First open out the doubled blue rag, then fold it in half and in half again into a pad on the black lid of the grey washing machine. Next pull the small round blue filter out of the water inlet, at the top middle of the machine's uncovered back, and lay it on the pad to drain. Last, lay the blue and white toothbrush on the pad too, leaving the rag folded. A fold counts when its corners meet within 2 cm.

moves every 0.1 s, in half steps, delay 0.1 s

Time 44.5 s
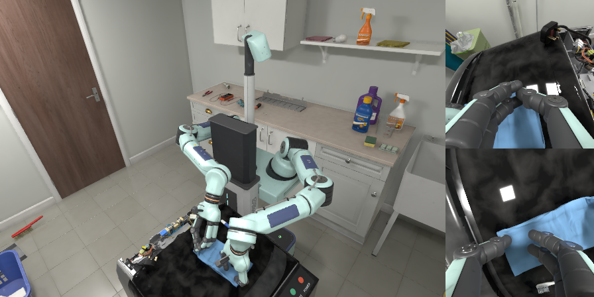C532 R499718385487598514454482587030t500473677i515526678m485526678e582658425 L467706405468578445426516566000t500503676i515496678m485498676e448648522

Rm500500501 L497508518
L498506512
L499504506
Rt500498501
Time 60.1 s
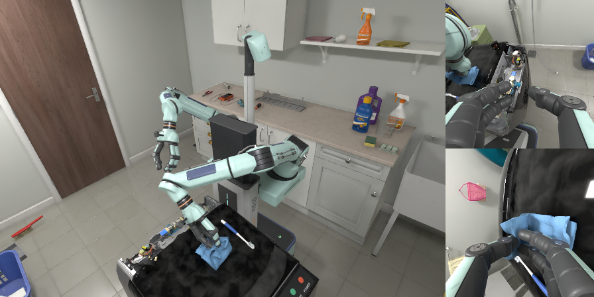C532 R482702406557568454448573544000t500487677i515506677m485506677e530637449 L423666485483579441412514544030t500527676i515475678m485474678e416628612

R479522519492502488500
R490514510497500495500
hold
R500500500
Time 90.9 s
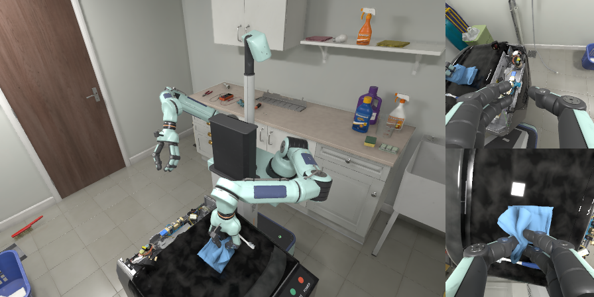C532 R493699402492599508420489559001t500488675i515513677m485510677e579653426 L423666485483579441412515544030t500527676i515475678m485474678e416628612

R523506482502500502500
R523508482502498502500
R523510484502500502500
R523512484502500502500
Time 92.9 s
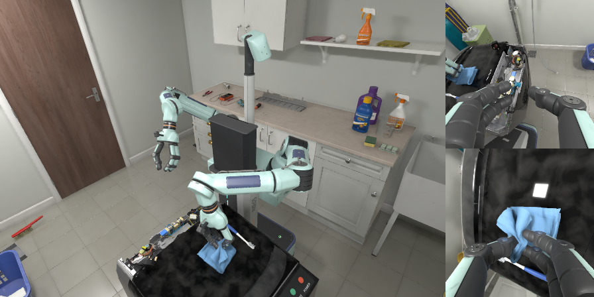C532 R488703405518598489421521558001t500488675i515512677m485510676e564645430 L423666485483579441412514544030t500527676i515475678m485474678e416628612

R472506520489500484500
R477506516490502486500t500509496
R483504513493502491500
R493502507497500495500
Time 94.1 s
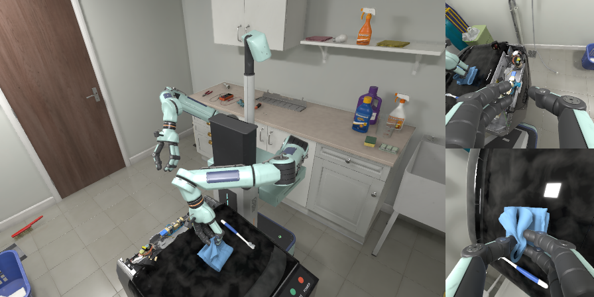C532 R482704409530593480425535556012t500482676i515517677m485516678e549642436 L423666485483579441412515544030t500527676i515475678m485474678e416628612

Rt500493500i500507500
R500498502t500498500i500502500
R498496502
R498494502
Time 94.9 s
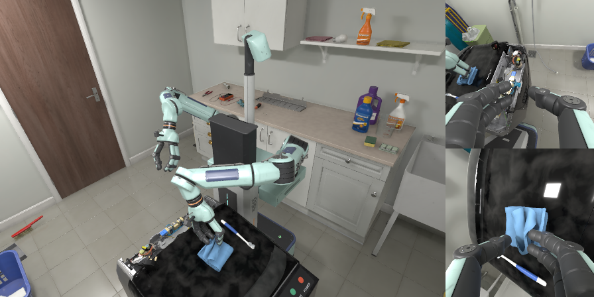C532 R481702410530593480425535556031t500473676i515526678m485526678e549641437 L423666485483579441412515544030t500527676i515475678m485474678e416628612

R495494503
hold
R498496502
hold
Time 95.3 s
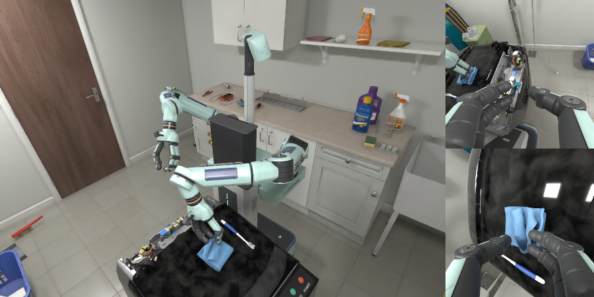C532 R480701410530593480425535556031t500473676i515526678m485526678e548641437 L423666485483579441412515544030t500527676i515475678m485474678e416628612

hold
hold
hold
hold
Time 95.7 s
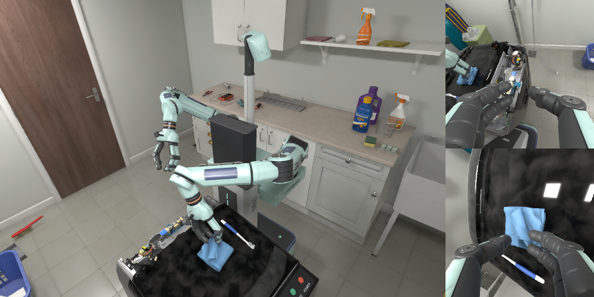C532 R480701410530593480425535556031t500473676i515526678m485526678e547640438 L423666485483579441412515544030t500527676i515475678m485474678e416628612

hold
hold
hold
hold
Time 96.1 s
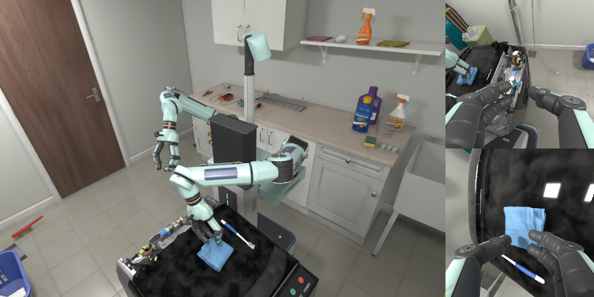C532 R480701410530593480425535556031t500473676i515526678m485526678e547640438 L423666485483579441412515544030t500527676i515475678m485474678e416628612

hold
R496498497500490500500
R491498494502478500500
R483498491506466501500
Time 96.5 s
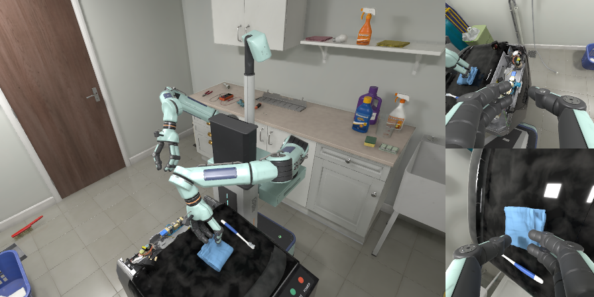C532 R480701410530594482422535552031t500473676i515526678m485526678e547640438 L423666485483579441412514544030t500527676i515475678m485474678e416628612

R478498488508456501500
R478498486508452503500
R478498486506454503500
R482498489506458501500
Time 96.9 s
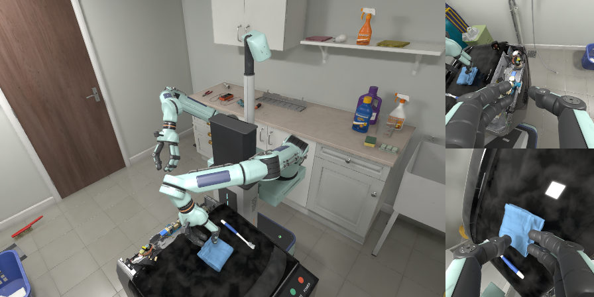C532 R475701408532595497409532527031t500473676i515526678m485526678e536641443 L423666485483579441412514544030t500527676i515475678m485474678e416628612

R483500491506464501500
R487500492504470501500
R491502494502480500500
R494502497500488500500
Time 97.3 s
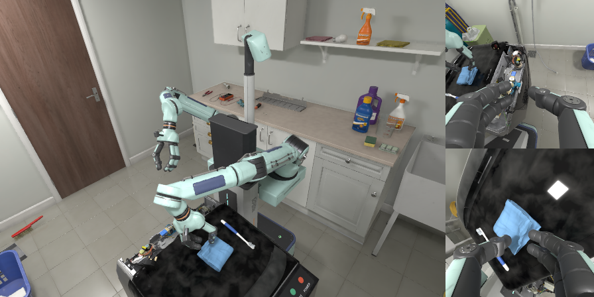C532 R472701406531595509405531505031t500473676i515526678m485526678e524647449 L423666485483579441412514544030t500527676i515475678m485474678e416628612

R496506497502490500500
R499510496502490498500e455540535
R498508498500490500500e440550540
R494508501e465532524
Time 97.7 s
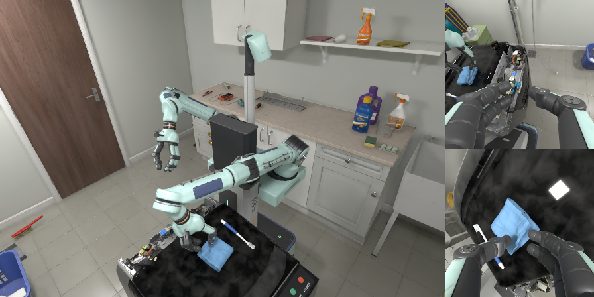C532 R471702406530594513405531498031t500473676i515526678m485526678e516653454 L423666485483579441412514544030t500527676i515475678m485474678e416628612

R496514501500496500500e507502493
R500522500e527484474
R500526500e529484471
R500520502e531484475
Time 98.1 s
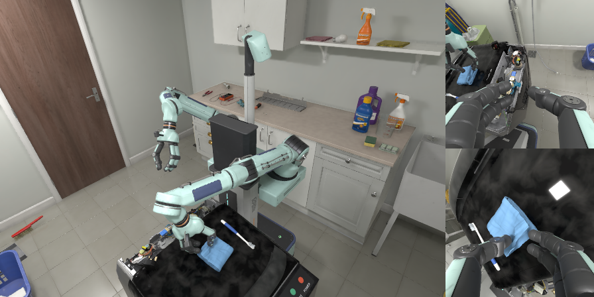C532 R471706406530594514405531495031t500473676i515526678m485526678e515655455 L424666485483579441412514544030t500527676i515475678m485474678e416628612

R504508503e531482475
R508500499
R510494500
R508492501
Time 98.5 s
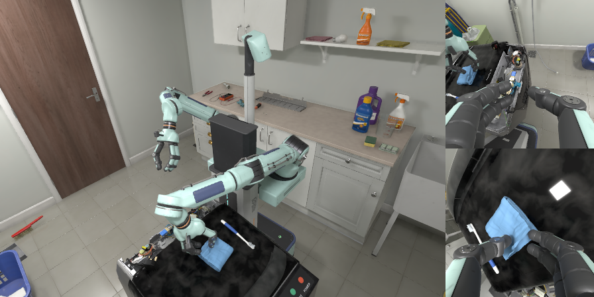C532 R472707406530594514405531495031t500473676i515526678m485526678e521652450 L423666485483579441412515544030t500527676i515475678m485474678e416628612

R508488499
R509486497e512496492
R509486497e512500492
R506488499
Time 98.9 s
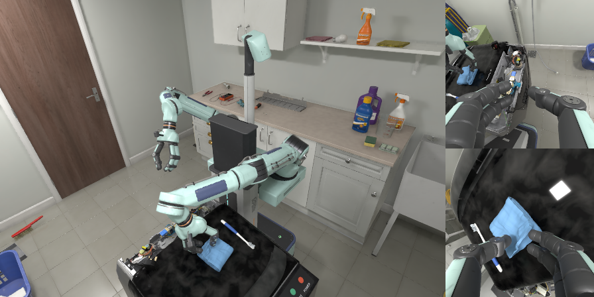C532 R473705406529595514405530495031t500473676i515526678m485526678e524649448 L423666485483579441412515544030t500527676i515475678m485474678e416628612

R506492501
R504494501
hold
hold
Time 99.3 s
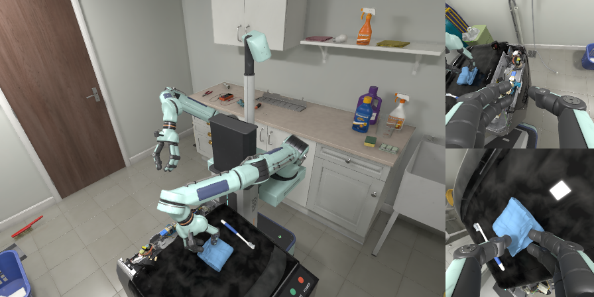C532 R474703406530595514405530495031t500473676i515526678m485526678e526649447 L423666485483579441412515544030t500527676i515475678m485474678e416628612

hold
R492504501
R484508499500498500500
R479516502
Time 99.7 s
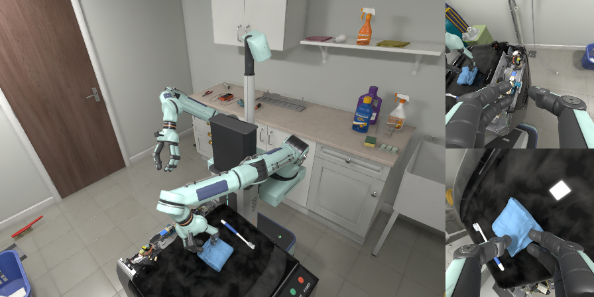C532 R473704406529595514405530495031t500473676i515526678m485526678e525649448 L424666485483579441412514544030t500527676i515475678m485474678e416628612

R483520503
R489520502
R496516499
R502510500
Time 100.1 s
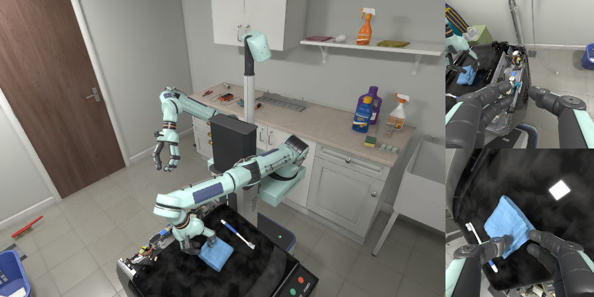C532 R470708406530594514405531494031t500473676i515526678m485526678e518655452 L423666485483579441412514544030t500527676i515475678m485474678e416628612

R508504501
R510500502
R510500502
R510500502
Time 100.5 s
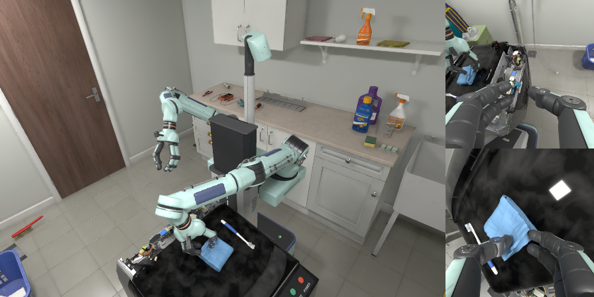C532 R472709407530594514405531494031t500473676i515526678m485526678e522653449 L423666485483579441412515544030t500527676i515475678m485474678e416628612

R512500500
R512496500
R510494502502500500500
R510494502
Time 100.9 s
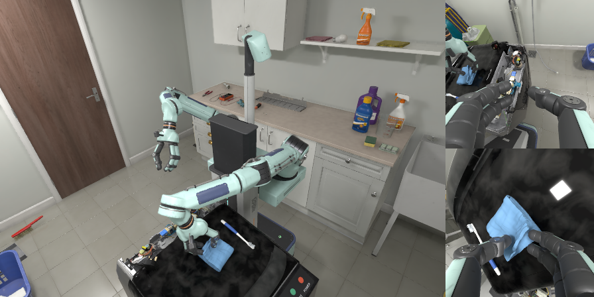C532 R474708407529595514405530494031t500473676i515526678m485526678e527650446 L423666485483579441412515544030t500527676i515475678m485474678e416628612

R510492500
R510488500
R508486499
R506486499
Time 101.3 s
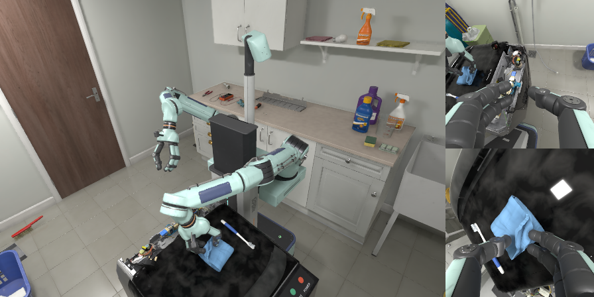C532 R476706407529594515405530495031t500473676i515526678m485526678e530648444 L423666485483579441412515544030t500527676i515475678m485474678e416628612

R508488499
R506488499
R506490499
hold
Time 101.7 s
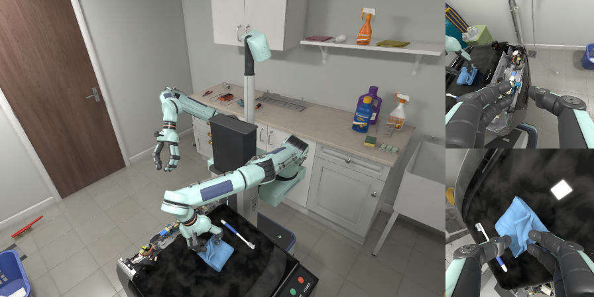C532 R477704407529594515405530495031t500473676i515526678m485526678e531646444 L423666485483579441412514544030t500527676i515475678m485474678e416628612

hold
R500500500
hold
hold
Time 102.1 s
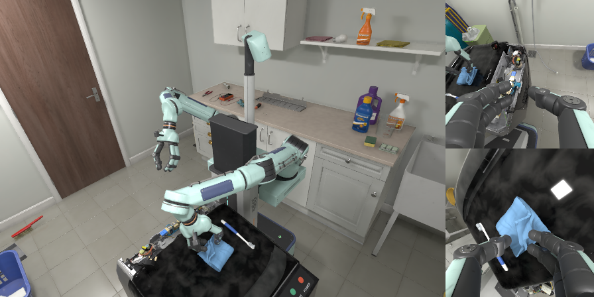C532 R478703407529594515405530495031t500473676i515526678m485526678e532646444 L423666485483579441412515544030t500527676i515475678m485474678e416628612

R500494498
R498488498
R494482499
R490478498
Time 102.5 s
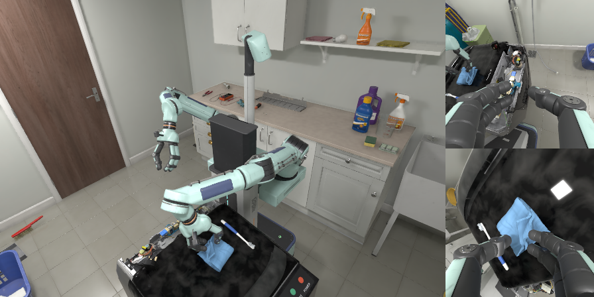C532 R478702406529594515405530495031t500473676i515526678m485526678e531646445 L423666485483579441412514544030t500527676i515475678m485474678e416628612

R489478496
R487480496
R490484496
R494486499e458520533
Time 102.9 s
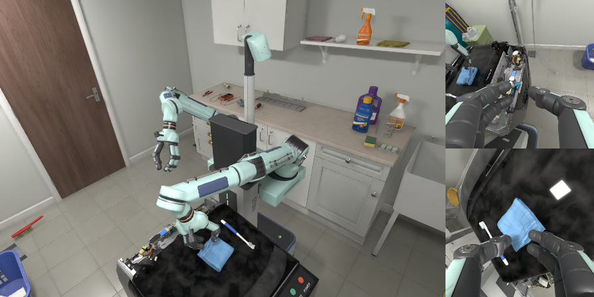C532 R475697405529594515405530495031t500473676i515526678m485526678e523648450 L423666485483579441412514544030t500527676i515475678m485474678e416628612

R498492500e476514520
Re490506508
hold
hold
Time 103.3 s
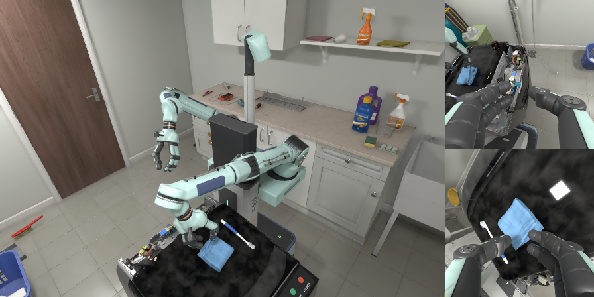C532 R474696405529595515405530495031t500473676i515526678m485526678e517651454 L423666485483579441412514544030t500527676i515475678m485474678e416628612

hold
R502500500500502502500e530478479
R500502498499506506500
R501502494496506510500
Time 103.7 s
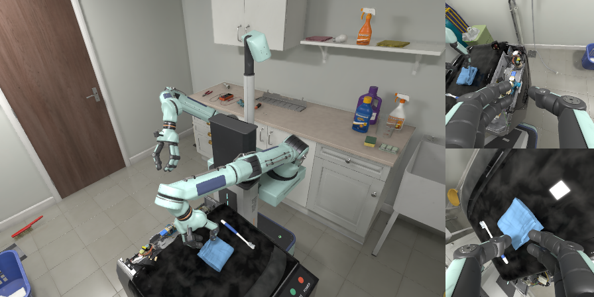C532 R474696405529595514405530496031t500473676i515526678m485526678e519649453 L423666485483579441412515544030t500527676i515475678m485474678e416628612

R499502494496508511500
R499502494495510517500e575474456
R499504494494514521500
R501504492494516523500e587490454
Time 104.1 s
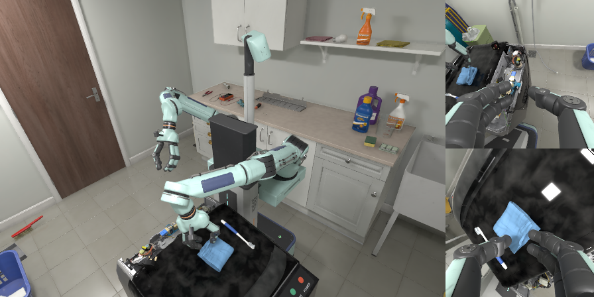C532 R474697404520597509402520502031t500473676i515526678m485526678e532642445 L423666485483579441412515544030t500527676i515475678m485474678e416628612

R501506492491518527500e593498453
R500510488490522533500e604504453
R502510486490524537500e607514454
R502512486490526537500e606522460
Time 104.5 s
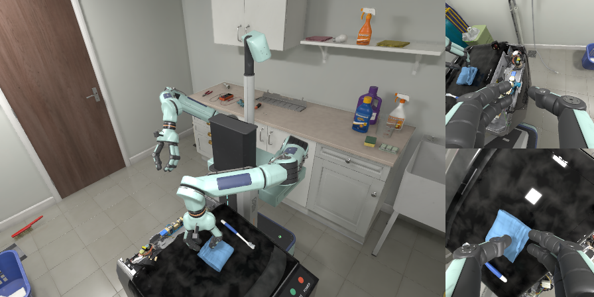C532 R473699402501600501401501516031t500473676i515526678m485526678e551641436 L423666485483579441412515544030t500527676i515475678m485474678e416628612

R500512486490526537500e600532464
R500514488490524535500e592530473
R502516490493520529500e576530481
R501520492494516523500e558538484
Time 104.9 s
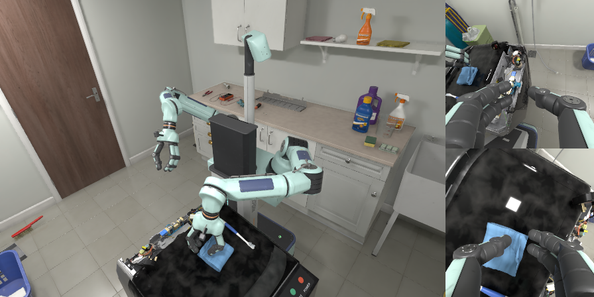C532 R473702399475597495408479534031t500473676i515526678m485526678e572647428 L423666485483579441412515544030t500527676i515475678m485474678e416628612

R499522496497510516500
R498524500498504510500
R498520502499502504500
R498518502
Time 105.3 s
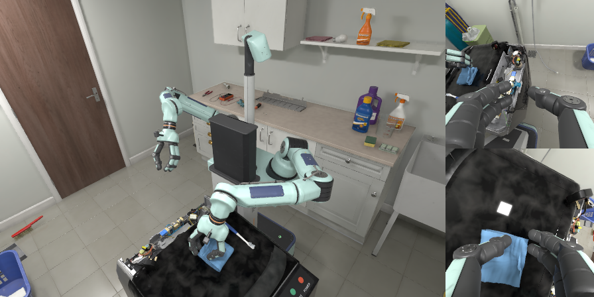C532 R472706398465594494414470540031t500473676i515526678m485526678e581653426 L423666485483579441412515544030t500527676i515475678m485474678e416628612

R500510500
R500504500
hold
hold
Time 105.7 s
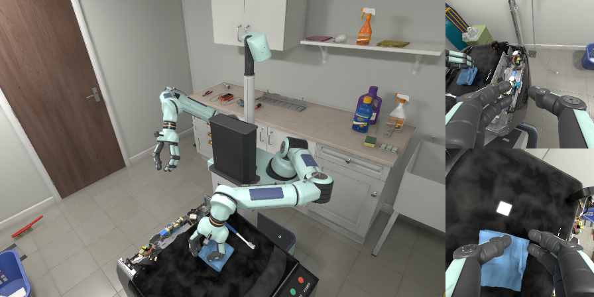C532 R472708398465594495414470541031t500473676i515526678m485526678e581655425 L423666485483579441412514544030t500527676i515475678m485474678e416628612

R500500500502500502500m500499500
R505500497509496508500t500504500i500497500m500495500
R509500493514494515500t500505500i500496500m500494500
R509500493514492515500t500505500i500496500m500494500
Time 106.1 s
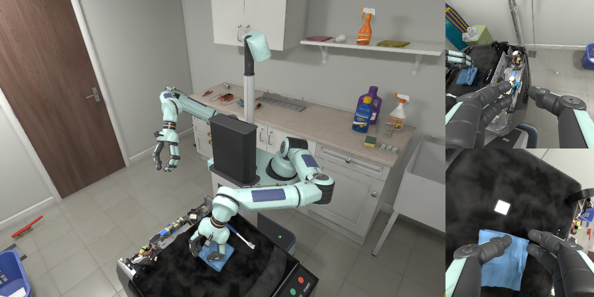C532 R472708398462592498414466538027t500475676i515524678m485524678e582656425 L423666485483579441412515544030t500527676i515475678m485474678e416628612

R507502495513492508500t500505500i500496500m500494499
R505500497511490506500t500505500i500496500m500494499
R505502495509488506500t500505500i500496500m500495500
R507502495510488504500t500505500i500496500m500496500
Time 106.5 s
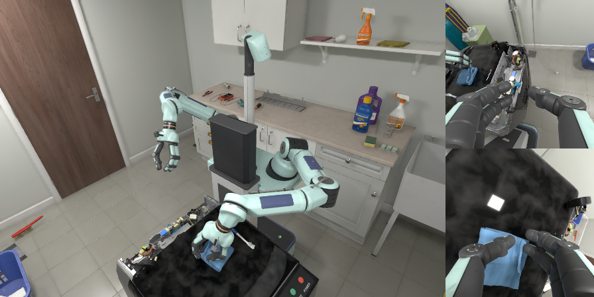C532 R473708397456590503415458530016t500480676i515520678m485517678e587660424 L423666485483579441412515544030t500527676i515475678m485474678e416628612

R507500495508486499500t500505500i500496500m500496500
R505500495507484497500t500505500i500496500m500495500
R505500497505484497500t500505500i500496500m500495500
R505500497503490496500t500505500i500496500m500495500
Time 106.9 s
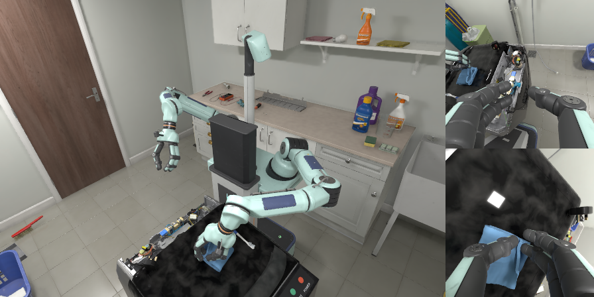C532 R475708396455590503412456517004t500487676i515515678m485512678e588659425 L423666485483579441412515544030t500527676i515475678m485474678e416628612

Rt500505500i500496500m500495500
R500498500498500498500t500505500i500496500m500495500
Rt500505500i500495500m500494500
Rt500505499i500495500m500494499
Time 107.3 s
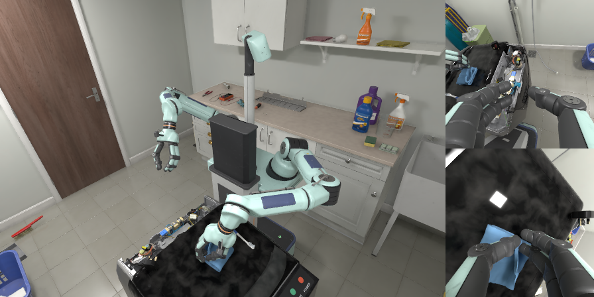C532 R475708395457590502411457514000t500491677i515511678m485509679e588657425 L423666485483579441412514544030t500527676i515475678m485474678e416628612

Rt500502499i500495500m500497498
R495496503493500493500i500495500m500497498
R493492507487500483500t500505498i500499500m500494498
R488488510483500481500t500509497i500497498m500490497
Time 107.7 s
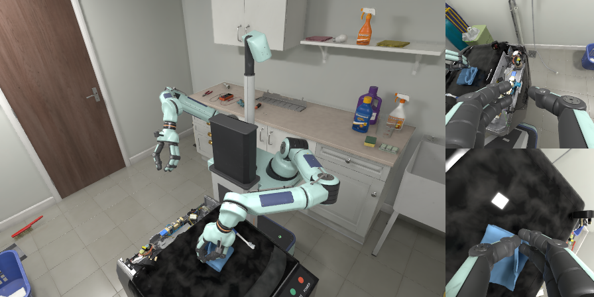C532 R475708396460592499409461515000t500491677i515506678m485509679e587656425 L424666485483579441412514544030t500527676i515475678m485474678e416628612

R490490508483500481500t500513494i500494496m500487495
R495494503488500488500t500515493i500493496m500486494
Ri500493497
hold
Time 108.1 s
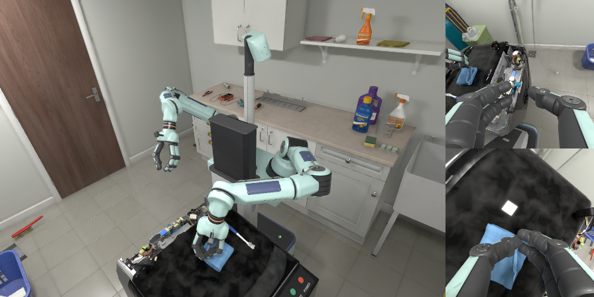C532 R473706397471595490406473519000t500493677i515504677m485508680e580648427 L423666485483579441412514544030t500527676i515475678m485474678e416628612

hold
hold
hold
R497500504
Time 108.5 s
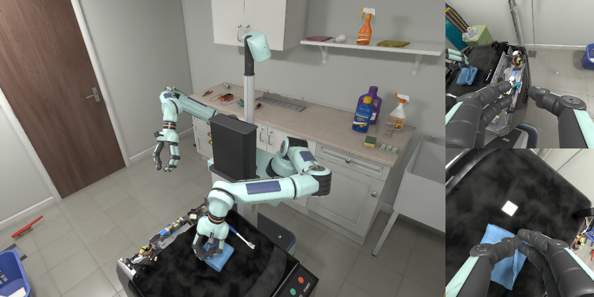C532 R474706397471595490406473519000t500493677i515504677m485508680e579648427 L423666485483579441412515544030t500527676i515475678m485474678e416628612

R495498505
R492498509
R490498508
R490498510
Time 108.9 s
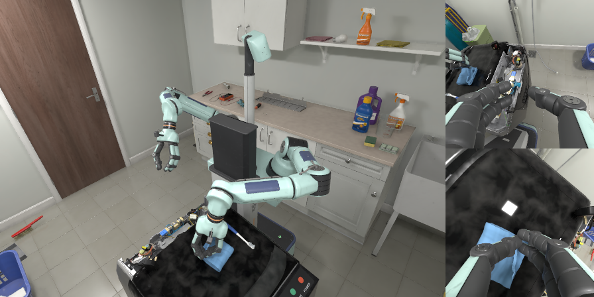C532 R472706398471595490406473519000t500494677i515505677m485508680e579648427 L423666485483579441412515544030t500527676i515475678m485474678e416628612

R488496510
R488496510
R490498510
R492498509
